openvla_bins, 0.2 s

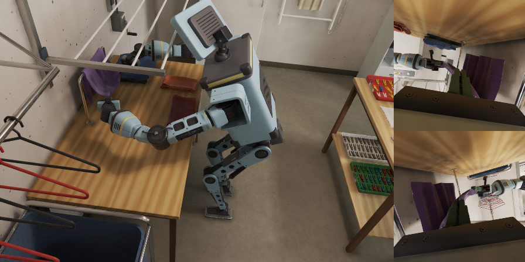R -451 -353 1868, -42 76 -49, 91 33 -27, 4. L -482 -181 1705, -22 -46 86, -98 10 -20, 3. Base. Camera 1994, 6 -72 -69

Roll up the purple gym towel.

145 123 120 126 120 121 13 144 122 120 131 135 135 5 128 128 128
